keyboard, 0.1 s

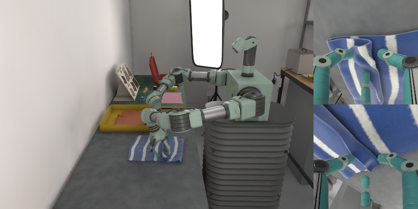R 46 802 1526, 31 95 -1, -20 8 98, 52, tips 0 -34 146, 29 17 146, -29 17 146. L 27 803 1307, 31 95 -2, -93 30 -22, 51, tips 0 34 147, 29 -17 147, -29 -17 147. Base. Camera 1542, -1 37 93, 100 2 0

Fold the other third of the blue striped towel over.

R> a1 j1 x2 L> a1 j1 x1
